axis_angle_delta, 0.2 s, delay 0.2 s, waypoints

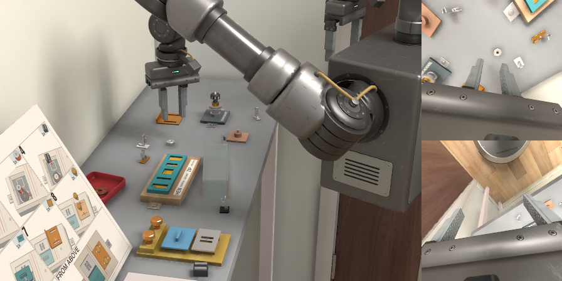R 273 -160 1052, 0 0 -100, 0 100 0, 110. L 526 151 935, 0 0 -100, 50 87 0, 31. Base. Camera -438 1256 1562, 55 -71 -43, -79 -61 -1

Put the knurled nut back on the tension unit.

right position: 0.0 0.0 -0.1
left position: 0.0 1.3 -0.3; rotation: 0.99 0.02 0.11 0.3
base: 0.0 0.0 0.0
